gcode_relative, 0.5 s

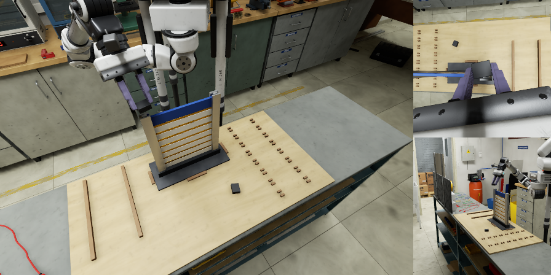R 620 -47 367, 39 34 -86, 66 -75 0, 33. Base. Camera 1018 149 695, -66 -5 -75, -6 100 -2

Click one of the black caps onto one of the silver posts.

G91 G1 X-9.8 Y-8.0 Z-20.1 A0.8 B-0.6 C-9.8 S0.0
